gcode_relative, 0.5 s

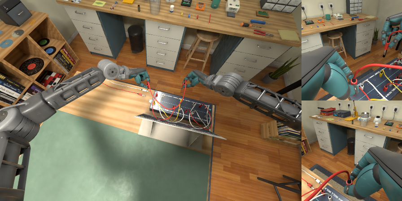R 580 -188 273, -1 53 -85, 100 1 0, 2, tips 16 35 125, 16 59 126, 7 45 63, -10 43 55. L 577 20 272, -29 -44 -85, -84 55 0, 2, tips 15 -35 124, 16 -60 125, 6 -45 63, -11 -43 56. Base. Head 0 65. Camera 220 -1 837, 42 0 -91, 0 -100 0

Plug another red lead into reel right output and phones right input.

T1 G91 G1 X0.0 Y0.0 Z0.0 A0.0 B0.0 C0.0 S0.0
T2 G91 G1 X0.0 Y0.0 Z0.0 A0.0 B0.0 C0.0 S0.1
M100 (base) -5.3 -16.6 0.5
